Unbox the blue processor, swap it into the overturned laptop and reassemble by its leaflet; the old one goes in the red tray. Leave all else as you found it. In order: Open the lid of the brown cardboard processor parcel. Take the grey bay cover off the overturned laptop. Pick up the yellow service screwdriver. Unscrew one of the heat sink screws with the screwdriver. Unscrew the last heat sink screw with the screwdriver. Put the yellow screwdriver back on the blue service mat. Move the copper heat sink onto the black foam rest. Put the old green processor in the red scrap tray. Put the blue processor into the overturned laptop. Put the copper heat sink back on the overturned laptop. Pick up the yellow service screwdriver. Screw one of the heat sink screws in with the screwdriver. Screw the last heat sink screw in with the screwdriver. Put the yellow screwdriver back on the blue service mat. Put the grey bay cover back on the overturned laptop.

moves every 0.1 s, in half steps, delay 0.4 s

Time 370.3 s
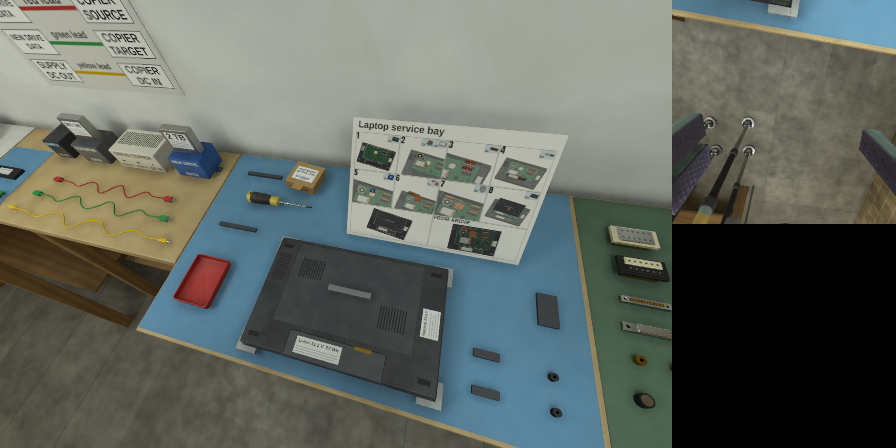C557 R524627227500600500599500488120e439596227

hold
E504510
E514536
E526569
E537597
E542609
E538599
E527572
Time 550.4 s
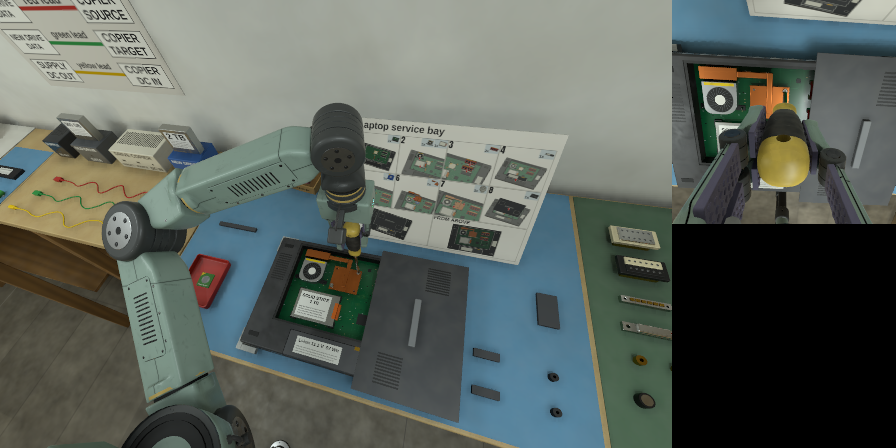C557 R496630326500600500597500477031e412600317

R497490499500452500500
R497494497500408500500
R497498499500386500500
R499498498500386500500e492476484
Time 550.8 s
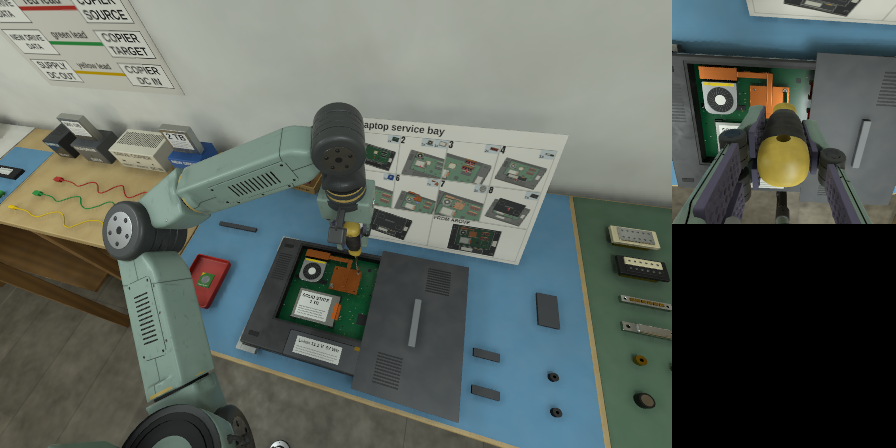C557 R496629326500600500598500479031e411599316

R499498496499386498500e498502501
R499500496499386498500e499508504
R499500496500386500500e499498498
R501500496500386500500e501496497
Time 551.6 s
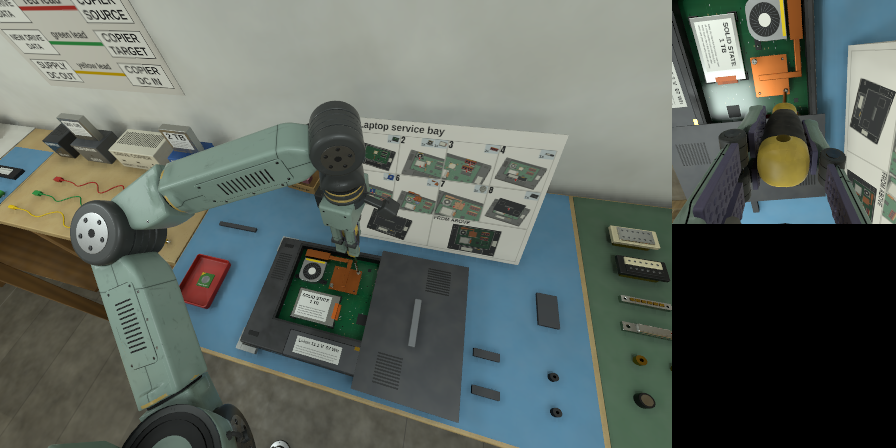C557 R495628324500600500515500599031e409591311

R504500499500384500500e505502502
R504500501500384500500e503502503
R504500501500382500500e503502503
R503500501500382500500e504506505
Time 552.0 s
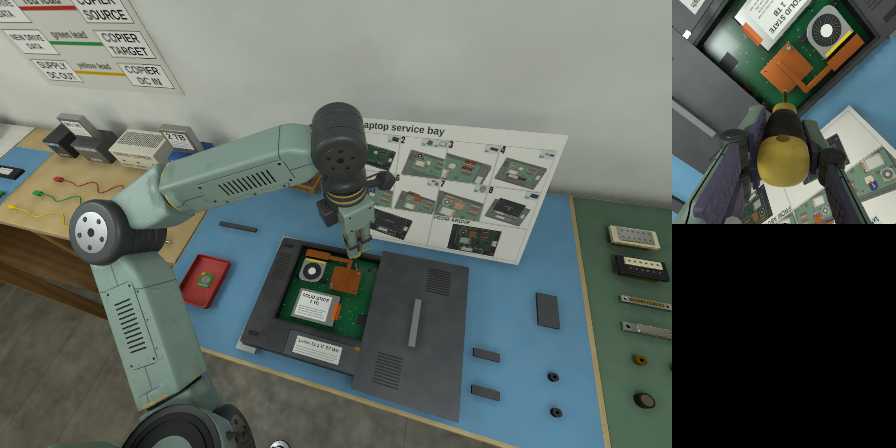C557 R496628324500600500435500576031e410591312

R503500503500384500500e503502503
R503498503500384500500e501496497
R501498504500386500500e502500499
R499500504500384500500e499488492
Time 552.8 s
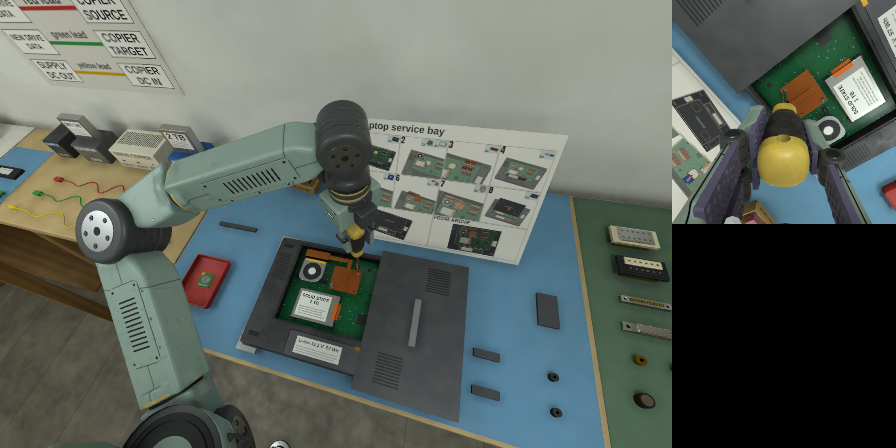C557 R497628325500600500435500424031e411590312

R500508500500496500500
R500510500500508500500
R502506499500546500500
R501504497500586500500e507548532
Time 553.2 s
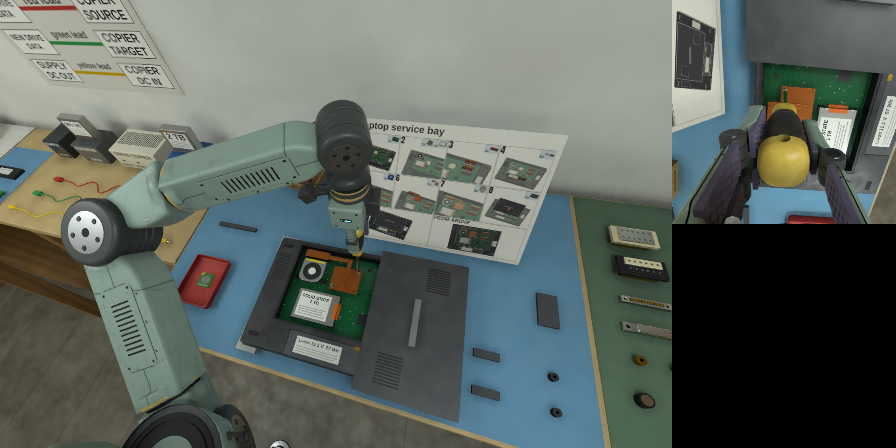C557 R497629325500600501482501402031e410587309

R501504497498608501500
R499504498497610499500e504542524
R499504496497612499500
R499504496500612500500e503528514
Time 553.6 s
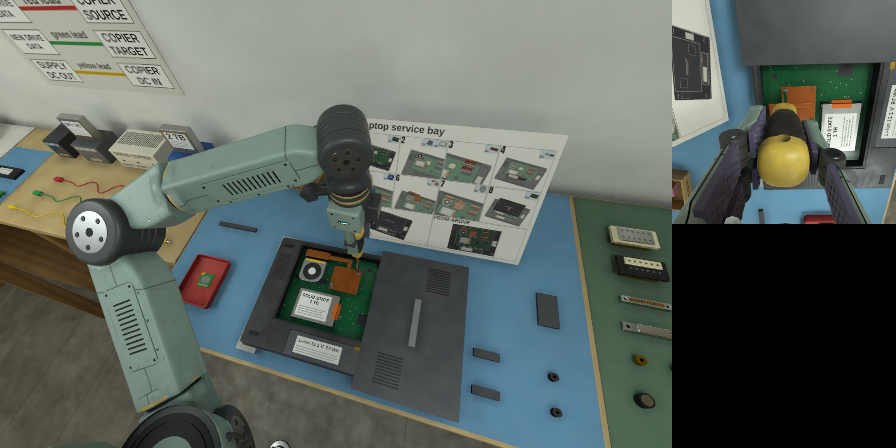C557 R497630325499600501451501413031e411592313

R499504496500612500500e501518508
R497504497498612501500e494506500
R497504497498610501500e494506500
R496504499498612501500e494506500
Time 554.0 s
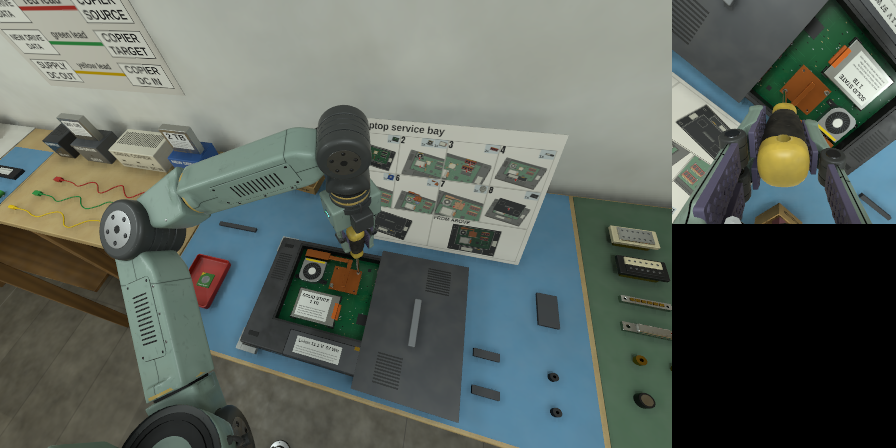C557 R497630324500600501403500475031e413599317

R496506499498614501500e494504500
R496506499498612501500e493500498
R496506501498610501500e495498498
R496506501498610501500e497500499
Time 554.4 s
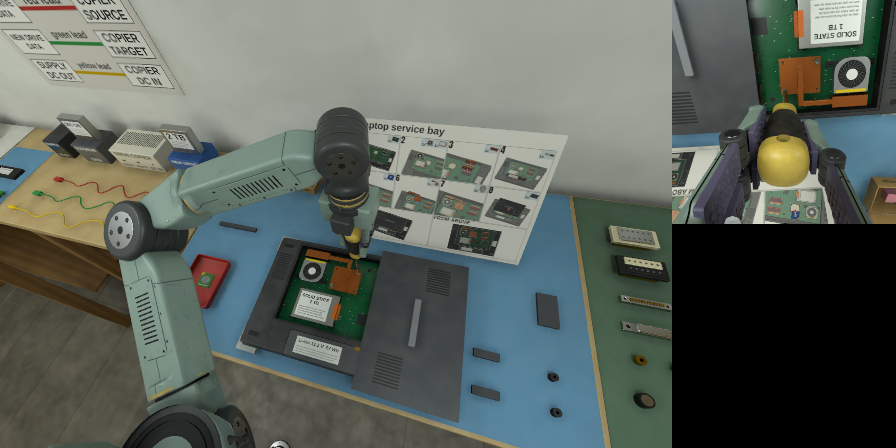C557 R497630324500600501415499553031e412600317

R497506503498610501500e501508504
R497506503499612503500e498504501
R499506503499612503500e501504502
R499506503499612503500e501504502
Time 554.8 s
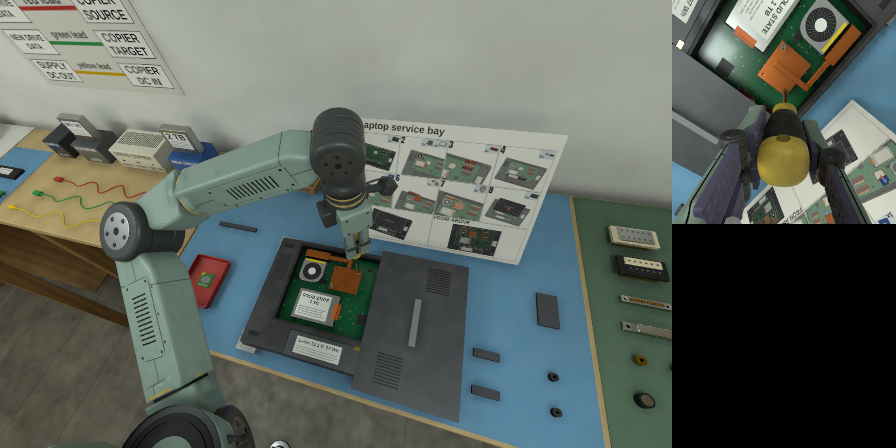C557 R496630324500600501481499598031e411599317

R499506504499612503500e501502502
R499506504498612501500e501508504
R501506504499612503500e501502502
R503506501501606502500e504508505
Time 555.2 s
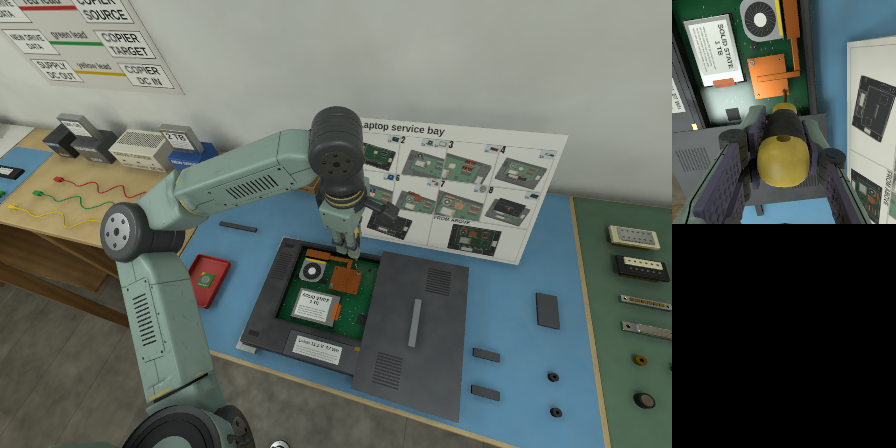C557 R495630325500600501559499581031e411600317

R501506502501566502500
R500506500500528500500
hold
R500506500
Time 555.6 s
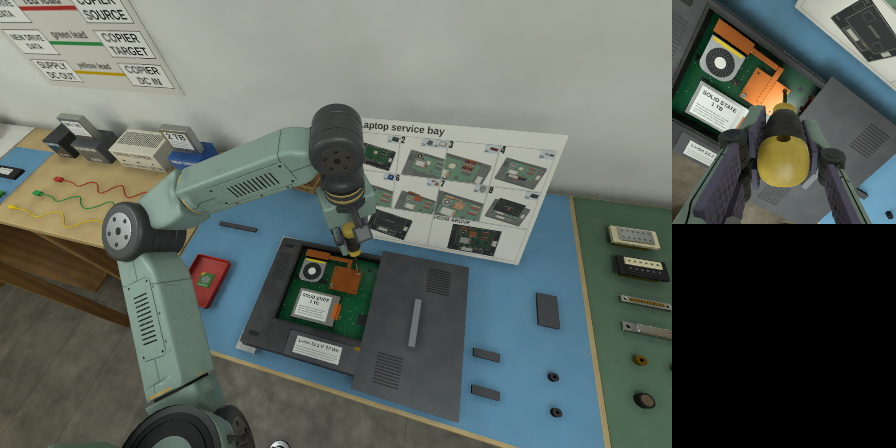C557 R496630325500600500599500515031e411601317

R500504500
R500494500
R500484500
R500480500
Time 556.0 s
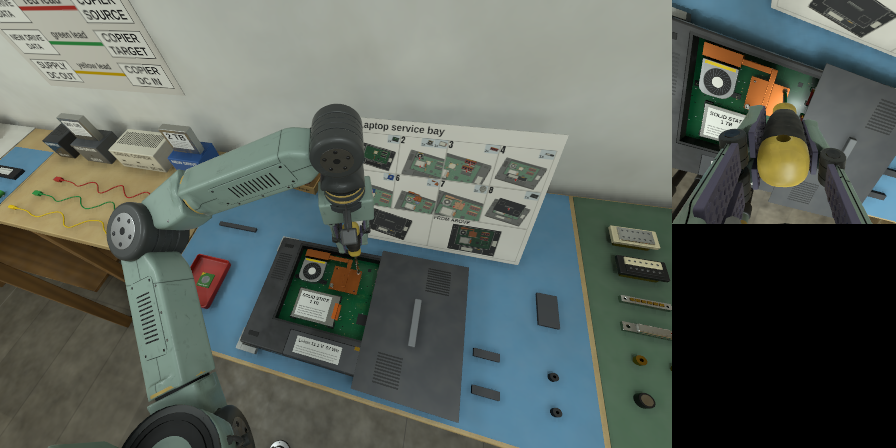C557 R496630325501600500600499505031e412602318

R499478498501496502500
R492478494502458499500
R486488490500416500500
R484502491500394500500
R485504493500390500500
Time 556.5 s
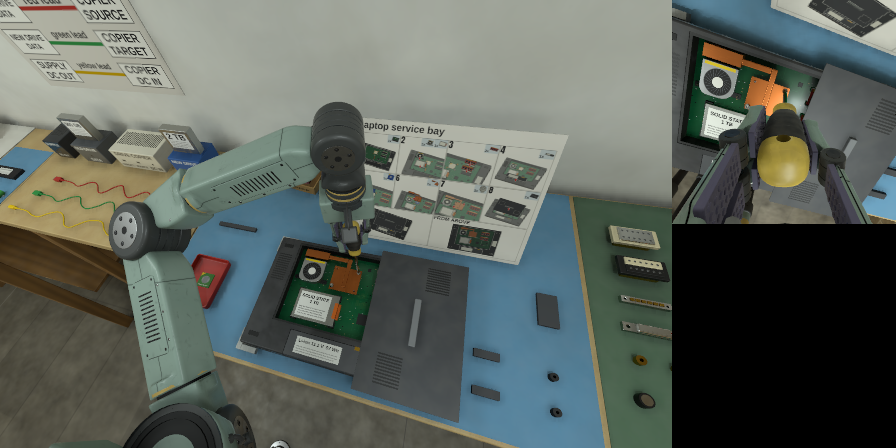C557 R496629326500600500600500504031e412601318

R486502490500392500500e479476476
R486500490499392498500e483494489
R489500491499394498500e487500494
R489500491498394501500e487500494
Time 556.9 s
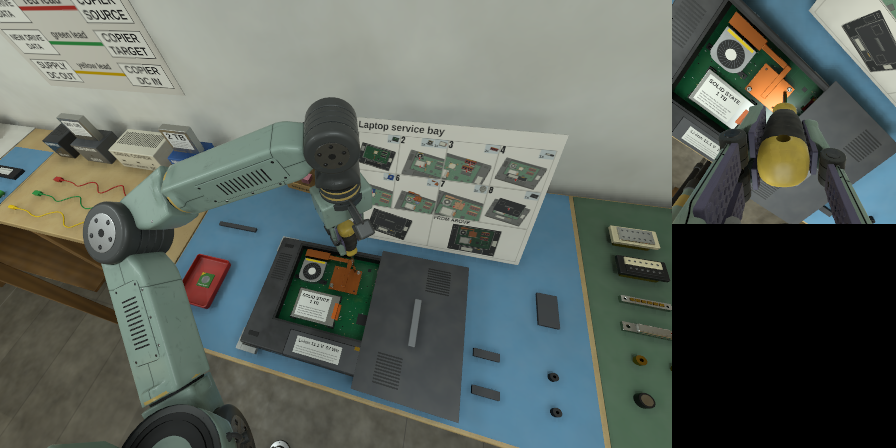C557 R493627324500600501579500561031e407591311

R489498491498392501500e489498493
R489498493500392500500e489496491
R489500493500390500500e489498493
R489500491500392500500e490506497
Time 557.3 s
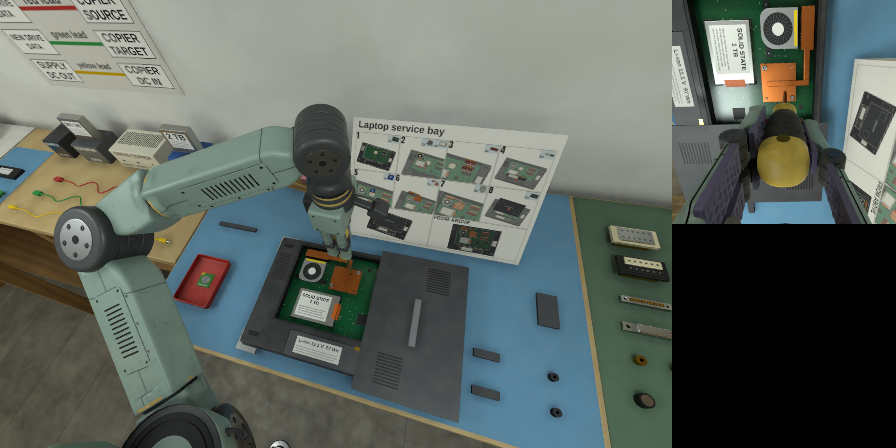C557 R490627322500600500511499599031e404590309

R491500493500392500500e491506499
R490500495500392500500e490494491
R490500495500392500500e490494491
R490500495500392500500e490500495
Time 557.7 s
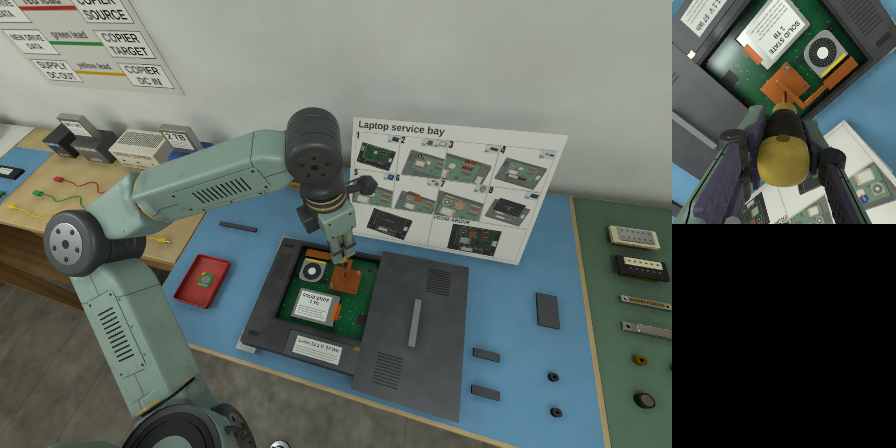C557 R488627320500600500435500576031e402590307

R490498497500392500500e492500494
R489498498500390500500e489500493
R487500498500390500500e490504495
R487500498500392500500e488494489
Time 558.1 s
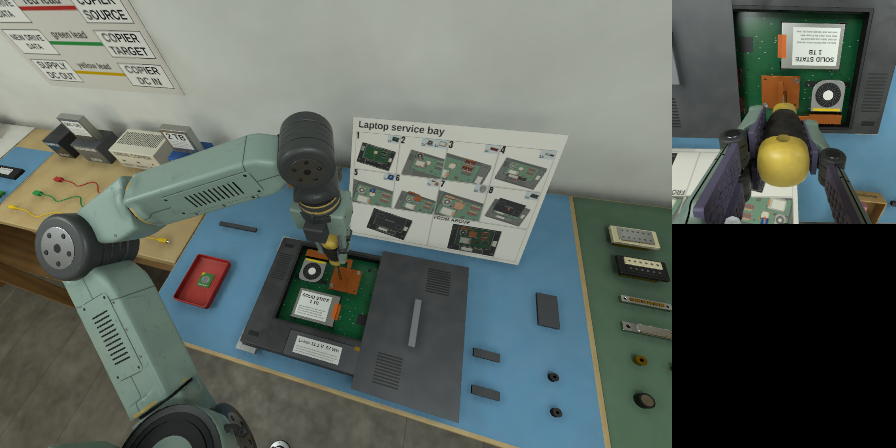C557 R486627319500600501400500507031e399590306

R487500498500392500500e487490486
R489500498500400500500e487478475
R493500498499438498500e490480478
hold
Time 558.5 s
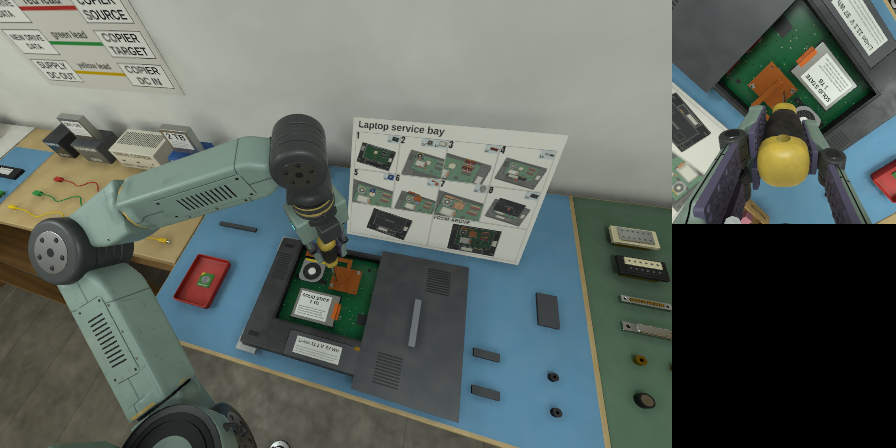C557 R483627319500600501427500432031e397589304

R500498500500496500500
hold
hold
R499506498
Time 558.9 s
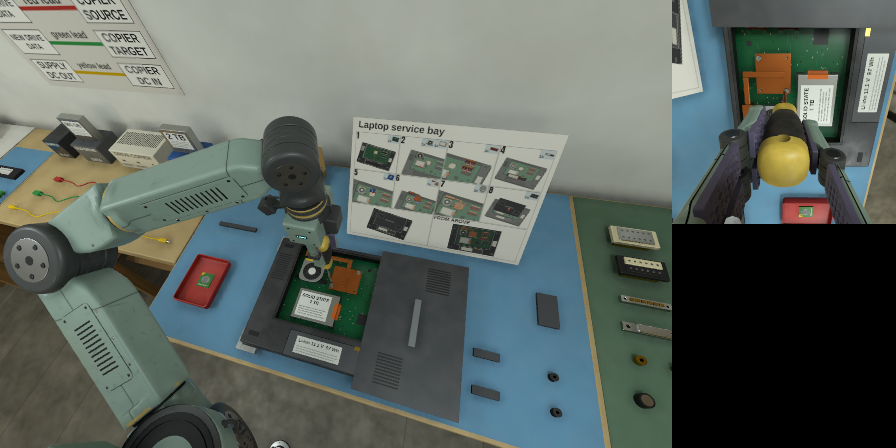C557 R481627318500600500476500403031e395586300

R499512496
R499512496
R499510498500508500500
R501506497498544501500
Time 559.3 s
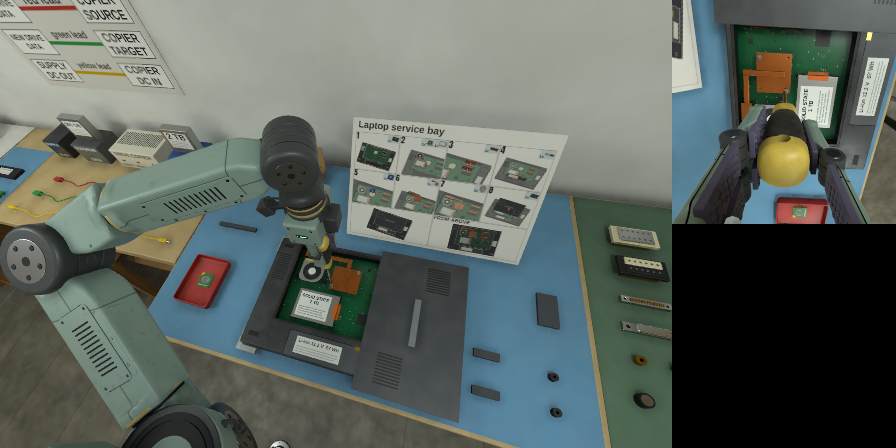C557 R481627318500600501477500403031e395586300

R501506497498584501500
R501504496498602501500e509564545
R499504496497606499500
R499504496497608499500e505542526
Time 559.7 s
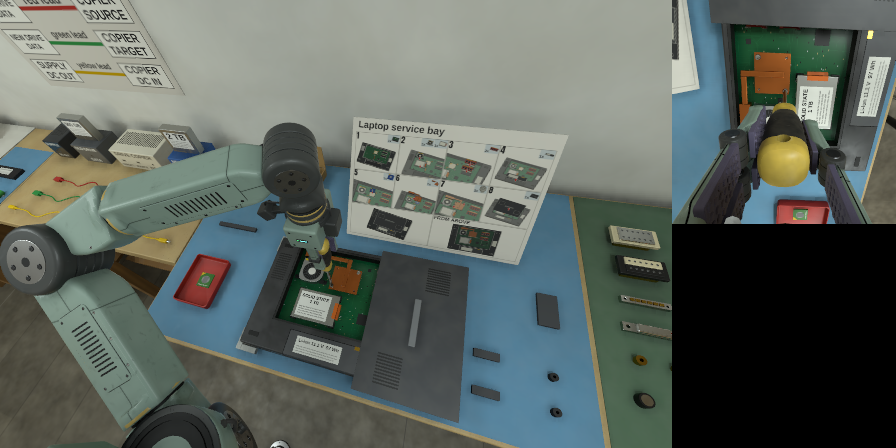C557 R481629317500600501470501404031e395588302

R499504496497610499500e498514507
R499504496498608501500e496506501
R497504499498608501500e498506501
R497504499498608501500e495502498
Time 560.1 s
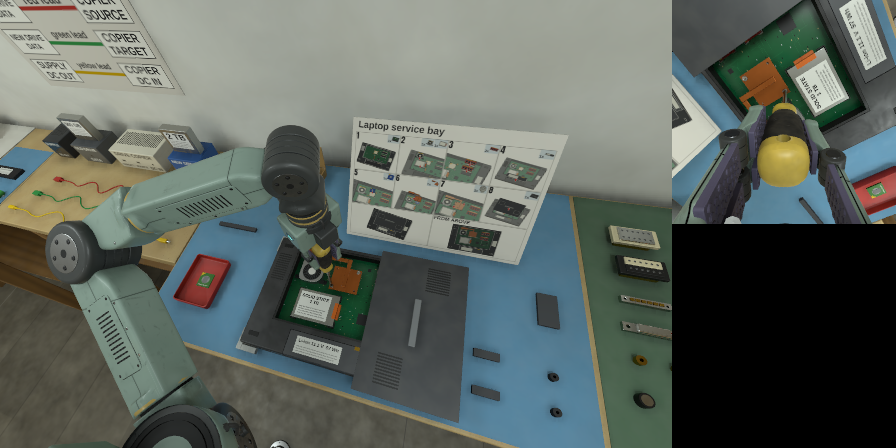C557 R481629317500600501413500450031e397599309

R497504499497608499500e494500496
R497504499498608501500e496506501
R497504499498608501500e497508503
R496504501498606501500e495502498
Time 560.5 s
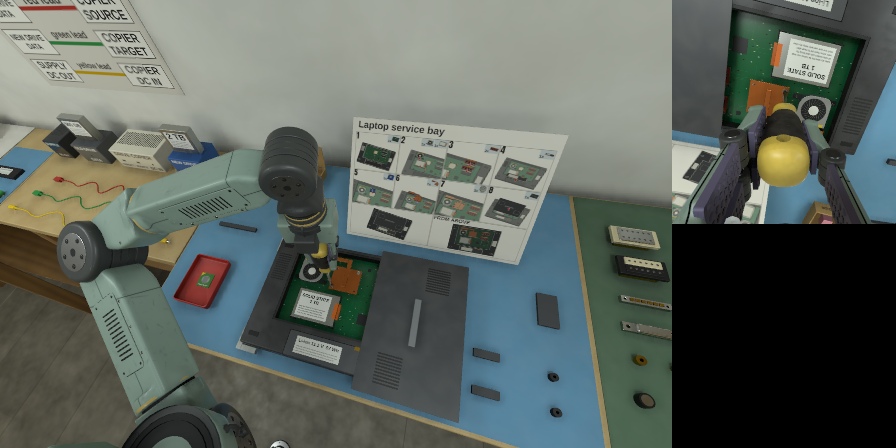C557 R481629316500600501404499528031e396599309

R496504501496608499500e494500496
R496504501498606501500e498506501
R498504501498600501500e498504501
R500504500498564501500
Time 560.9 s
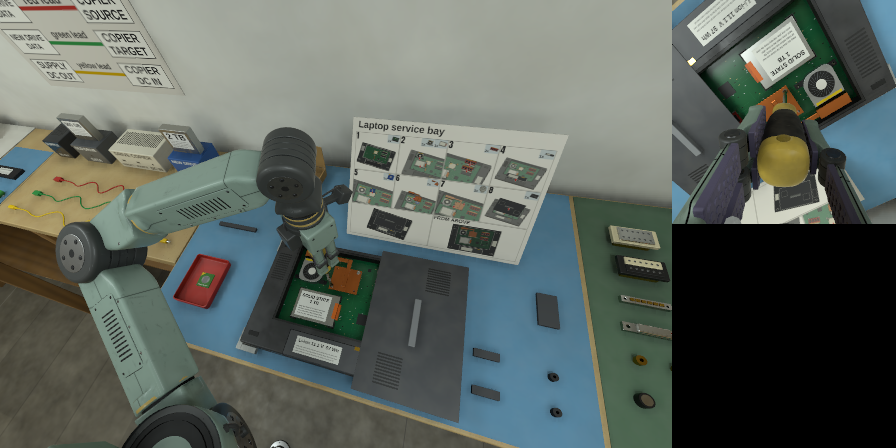C557 R480629316500600502453499588031e396599309

R500504500496526501500
hold
hold
R499496498
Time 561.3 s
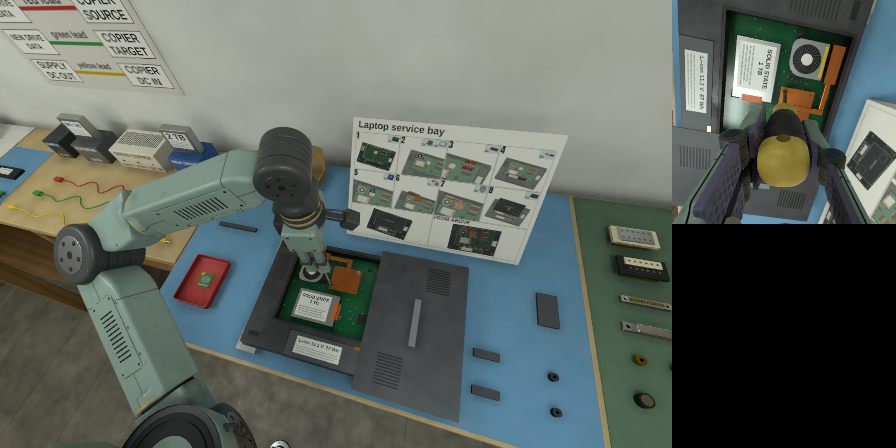C557 R479629317500600501523499597031e395600309

R499490498498492501500
R499490498497456499500
R501494497497416499500
R501498497500396500500
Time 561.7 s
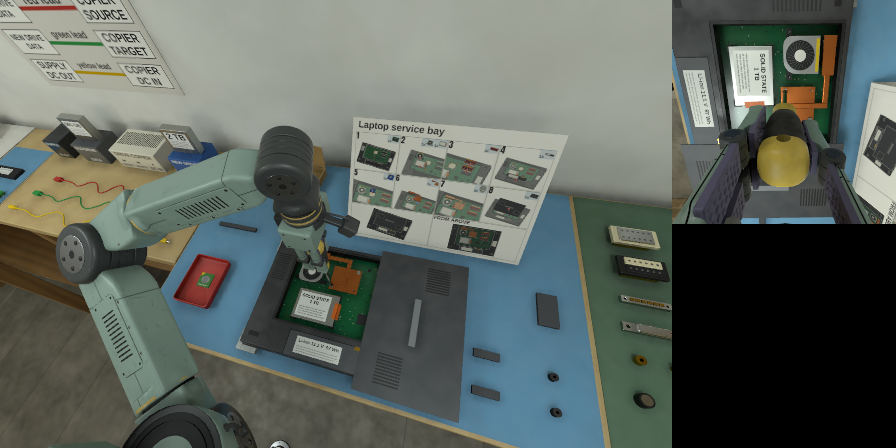C557 R479629317500600501529499596031e395600309

R503500497500392500500e494460470
R504500499500392500500e500490494
R504500501500394500500e503508509
R504500501500394500500e504506507
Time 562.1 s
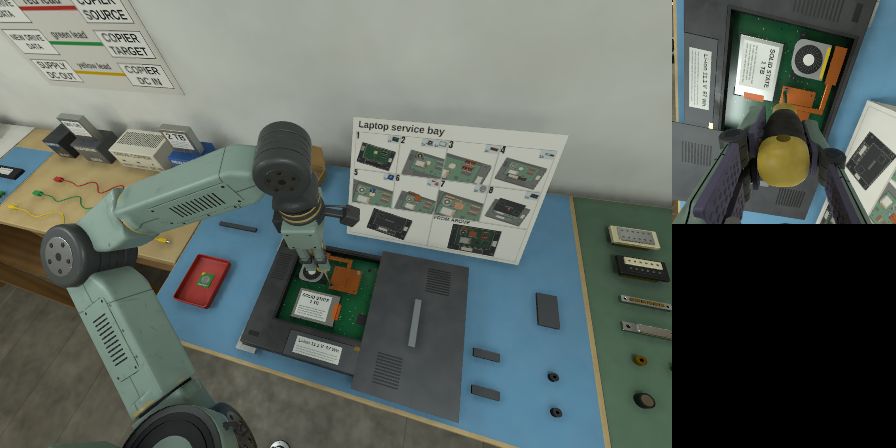C557 R480628316500600500487500599031e394591303

R502498499500392500500e502498499
R503498501500394500500e501494497
R503500501500394500500e503500503
R503502503500394500500e505508509
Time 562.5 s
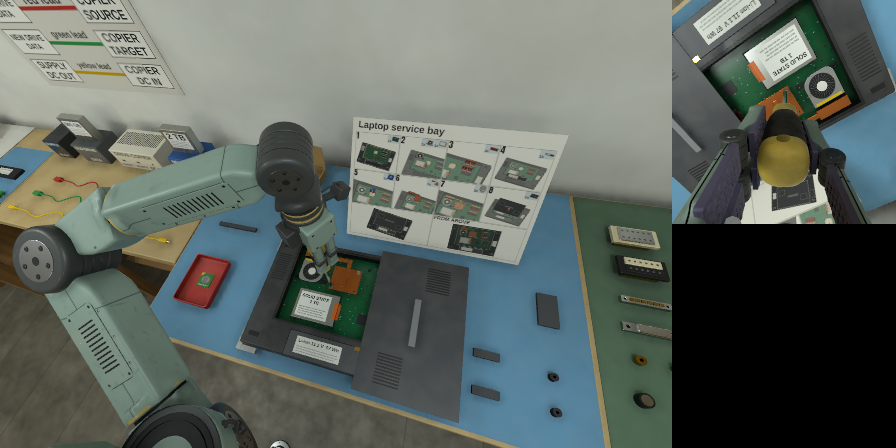C557 R480628316500600500420500560031e394590303

R501500504500394500500e504508507
R501498502500394500500e502498499
R501498502500392500500e501492496
R501500502500394500500e500474481
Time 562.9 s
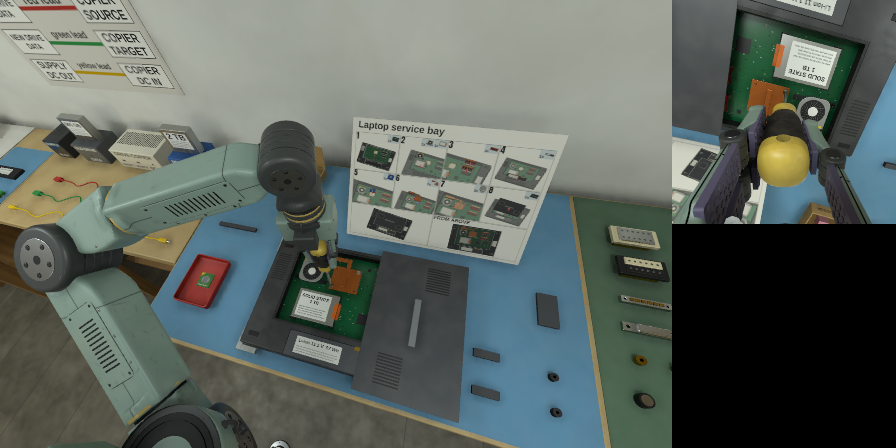C557 R481628316500600500401500484031e395590303

R499500504500402500500e498470475
R499502503500434500500e499490492
R500506500e499514509
R500510500e499514511
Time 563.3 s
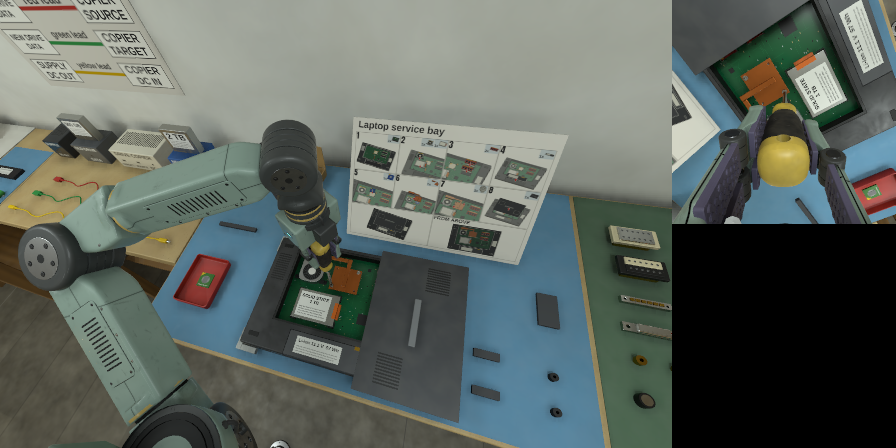C557 R481627317500600500441500419031e395588302

R500510500500508500500e499512509
R501506497500548500500e504530524
R501504496498592501500e507542532
R501504497498612501500
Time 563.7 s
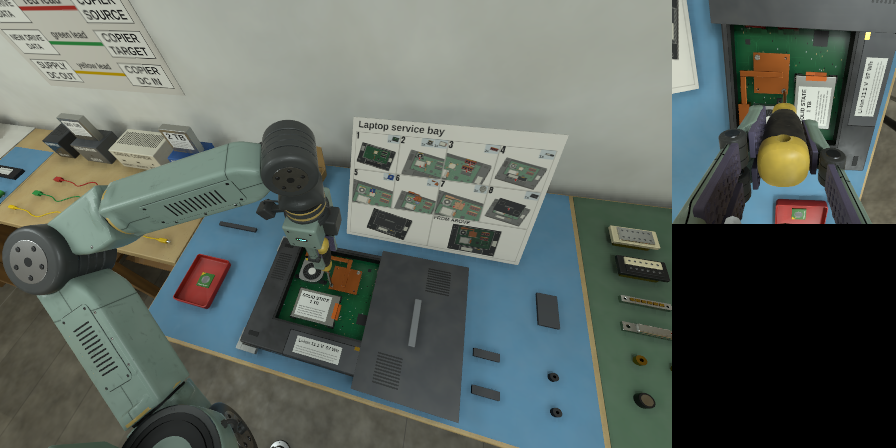C557 R481628318500600500476500403031e394588301

R499504496498618501500e509548533
R499504496498620501500e506536523
R497504497498618501500e498516507
R497504497498620501500e496504499
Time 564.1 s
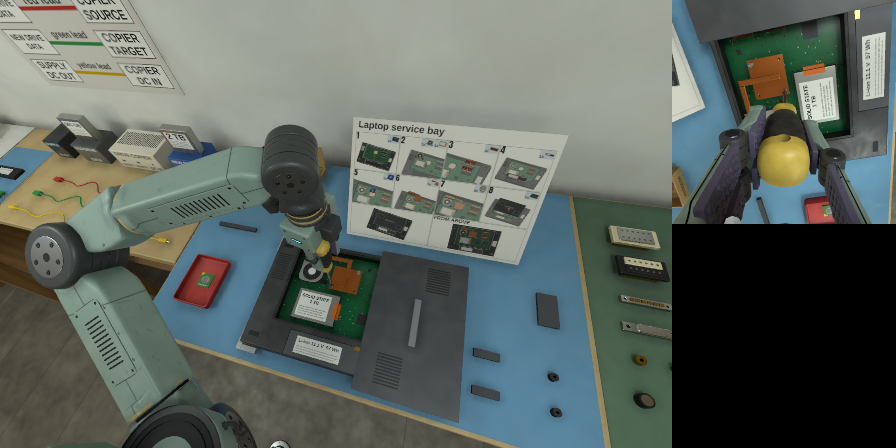C557 R481629317500600501437501422031e396595307

R497504497498618501500e492498494
R497504499498618501500e496506501
R496504499498618501500e497510503
R496504501498618501500e496504499
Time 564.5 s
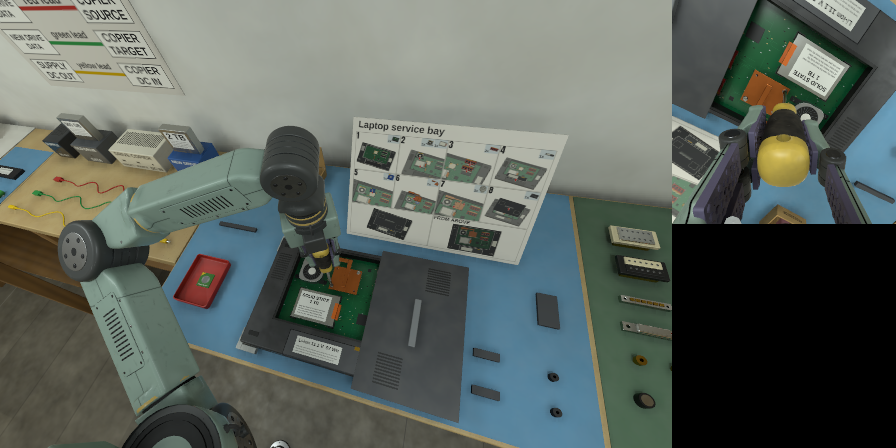C557 R481629316500600501400500498031e396599309

R496504501498620501500e492498494
R496504501498620501500e496504499
R498504501498616501500e496508501
R499504503496618501500e500502500
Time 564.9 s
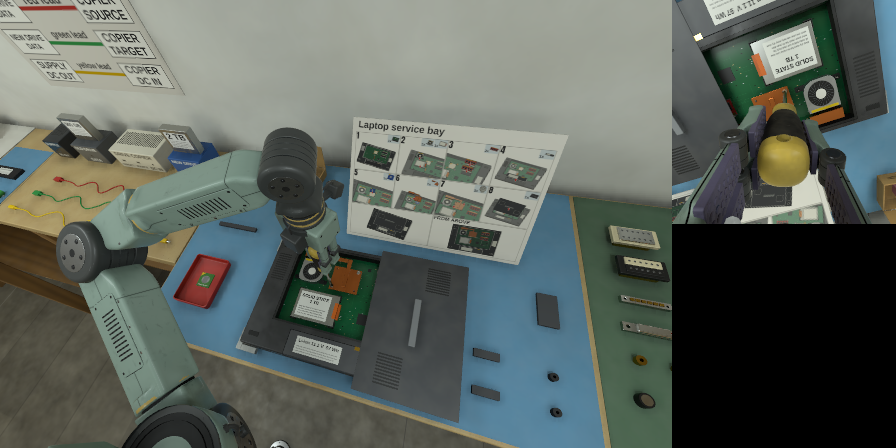C557 R480629316500600501433499574031e396600309

R499504503496618501500e497498497
R499504503498620501500e499506503
R501504502498618501500e501506504
R501504504496618501500e503500501
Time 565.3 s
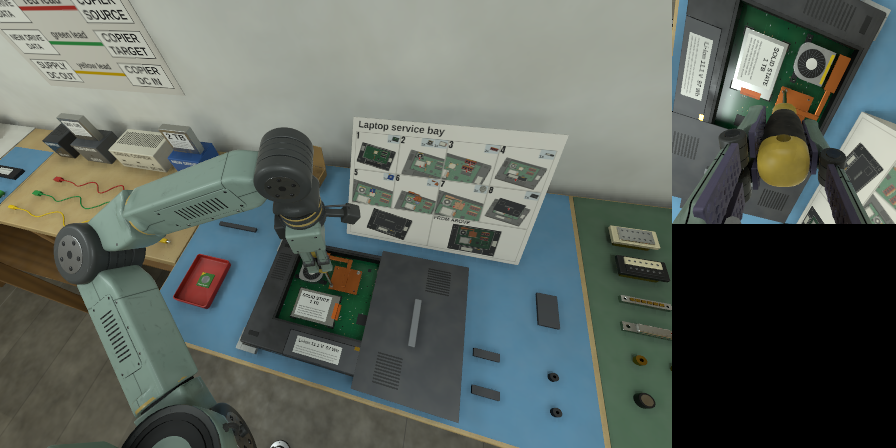C557 R479629317500600502513498599031e395599309

R503504503496618501500e503500501
R503504501498618501500e501502502
R503504501498608501500e504506505
R502504499498570501500
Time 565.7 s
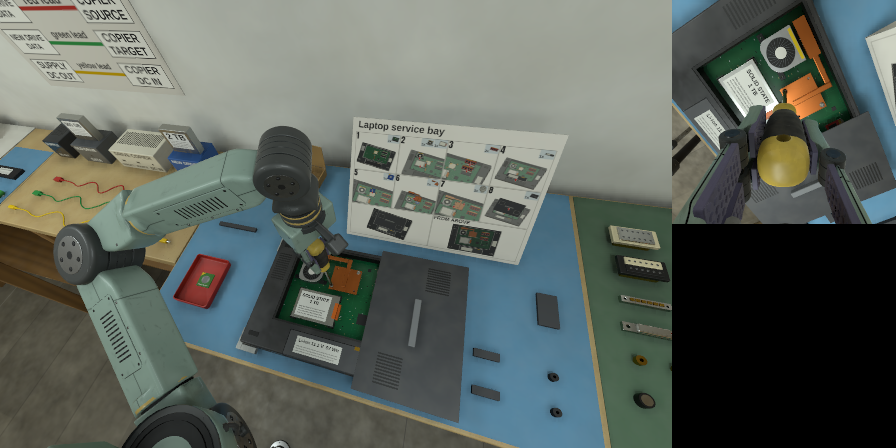C557 R479629318500600501585499553031e395600309

R500504500498528501500
hold
hold
R500496500
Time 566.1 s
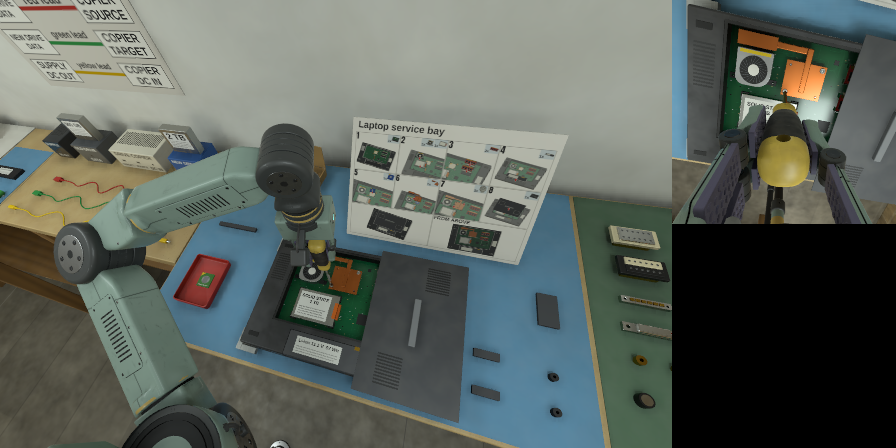C557 R480629318500600501597500477031e396600309

R500490500498492501500
R499490498498452501500
R497494497500408500500e484442459
R497498497500388500500e483446457
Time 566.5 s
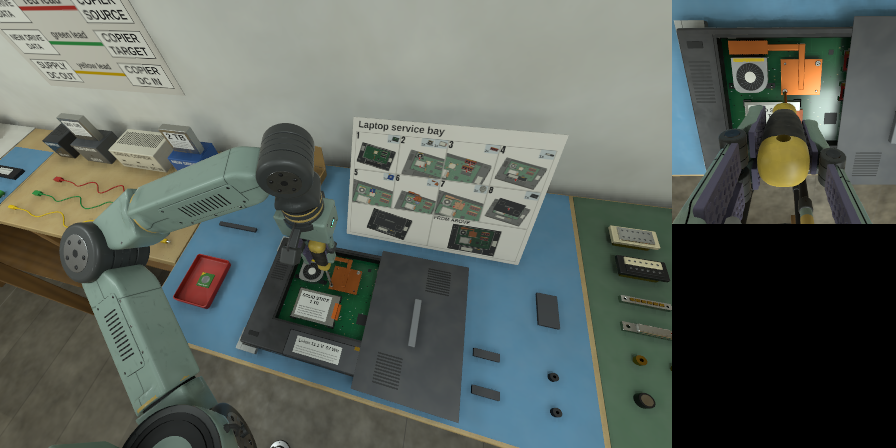C557 R480629318500600501596500472031e396601310

R497500497500386500500e490466470
R499500498500386500500e496488489
R499498496502384499500e497500499
R501500496502384499500e499506504
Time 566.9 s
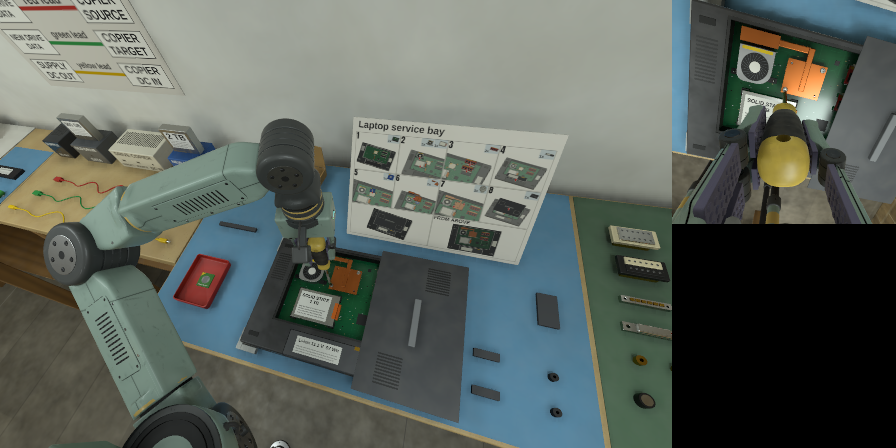C557 R480628318500600500599500517031e394591303

R501500496500382500500e499504503
R501500497499384498500e500500500
R501500497500384500500e500500500
R503500497500384500500e503500501
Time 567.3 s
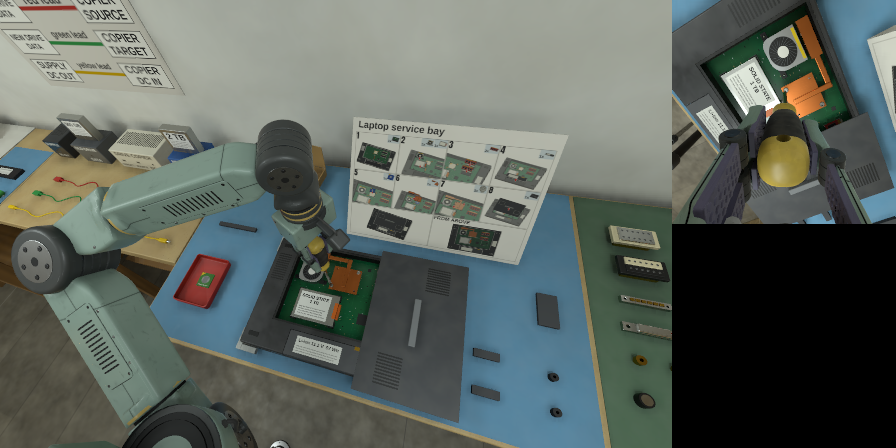C557 R479628317500600501552499586031e393590302

R504500499500382500500e503500501
R504498499500384500500e503500503
R504498499500382500500e504502505
R504500501500384500500e502504506
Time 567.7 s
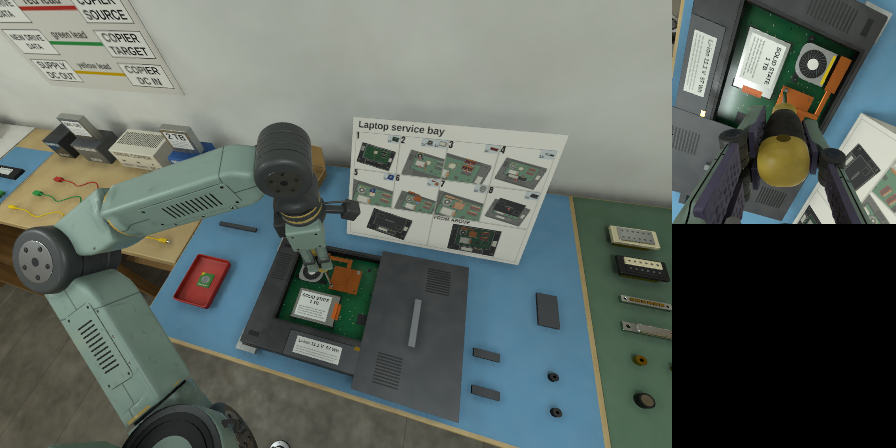C557 R480628316500600500468500595031e394590302

R503500503500384500500e502504506
R503500503500386500500e501502504
R503500501500384500500e501494496
R501500502500382500500e501494496
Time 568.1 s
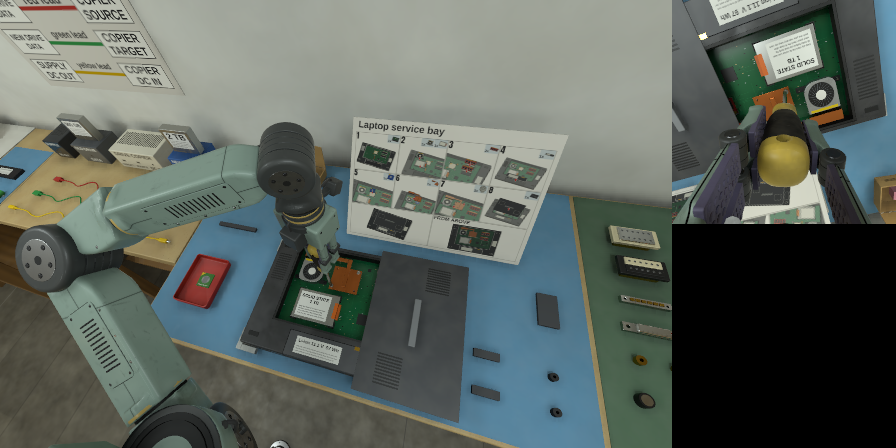C557 R481628316500600500407500537031e395590303

R501498504500382500500e500500500
R501500504500384500500e498484488
R499500504500390500500e497472478
R499502503502430499500e497490491
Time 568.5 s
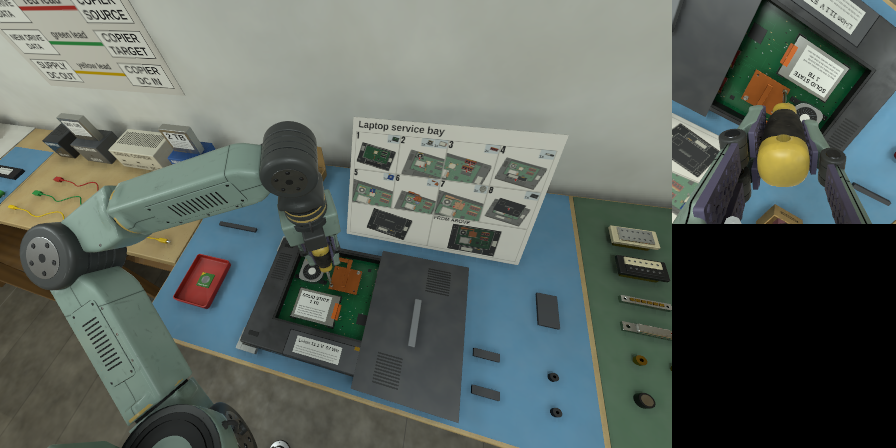C557 R481628317500600500411500454031e395590303

R500506500502474499500e498512507
R500510500500496500500
R500508500498508501500
R501504497500548500500
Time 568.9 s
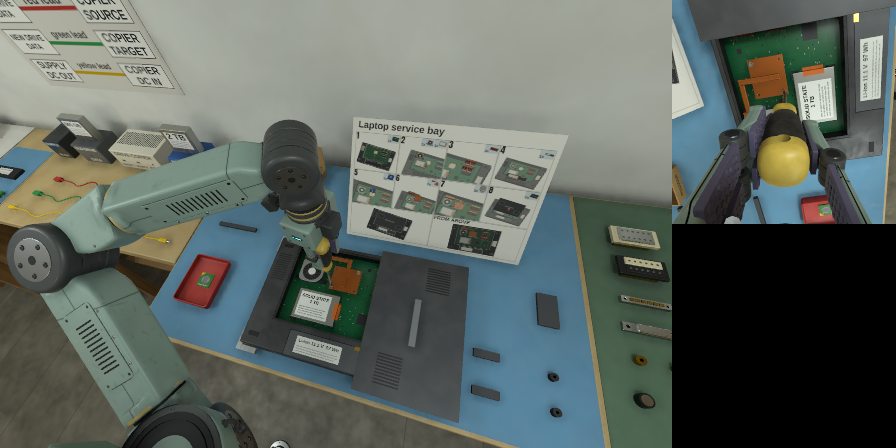C557 R481628317500600500472500404031e395587300

R501504496500592500500
R501504496498614501500
R499504498498616501500e509548533
R499504496498620501500e503526516
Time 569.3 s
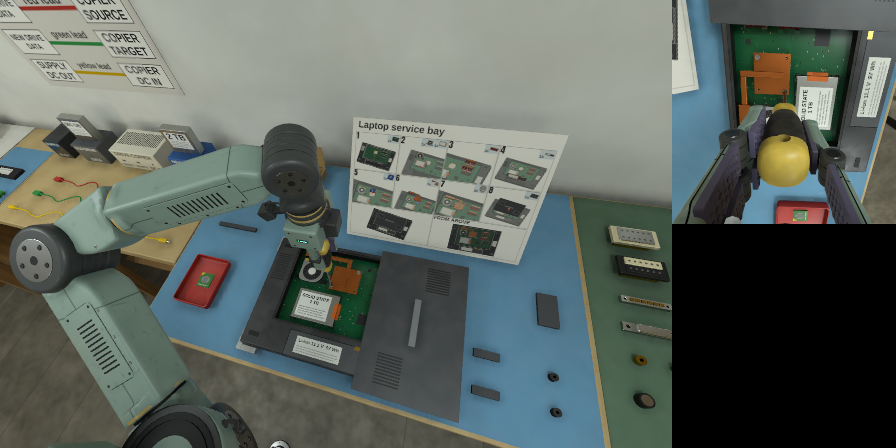C557 R481629317500600501471501404031e395590303

R497504497498618501500e497510503
R497504497498620501500e496504499
R497504499498616501500e493502498
R496504499498616501500e494500496
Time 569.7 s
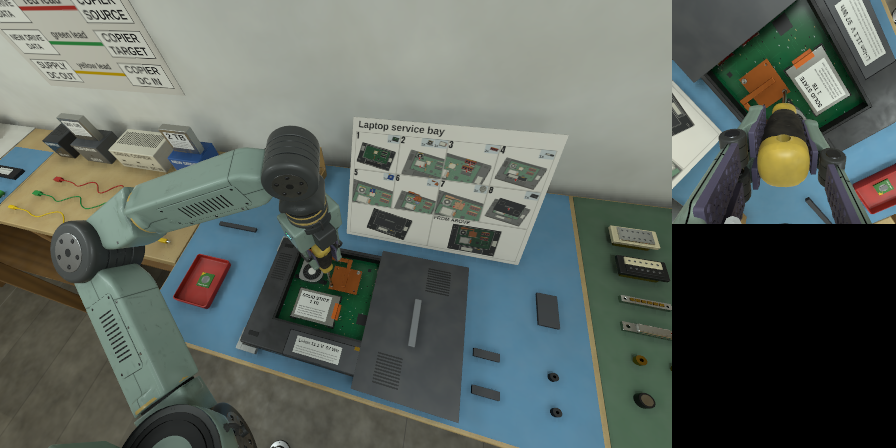C557 R481629317500600501410500456031e397599309

R496504499498618501500e496508501
R496504499498618501500e496508501
R496504501498620501500e495500498
R496504501498618501500e494496494
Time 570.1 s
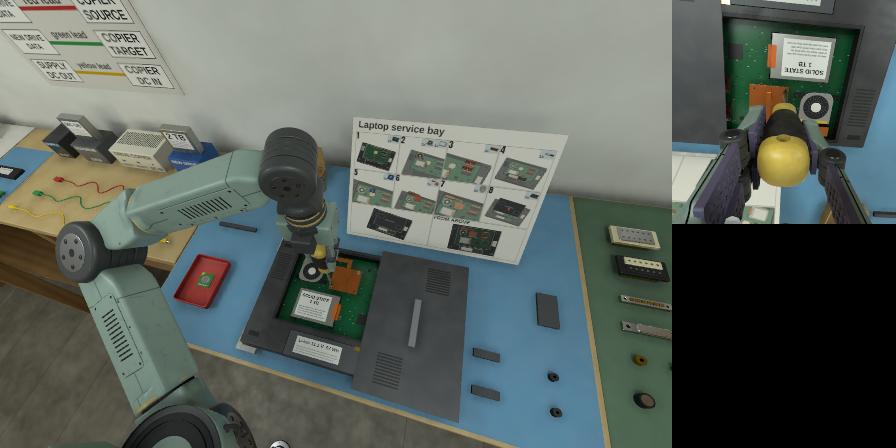C557 R480629316500600501408499540031e396599309

R498504501498616501500e499506503
R499504503498618501500e504508505
R499504503496620501500e501504502
R501504502498620501500e499498498
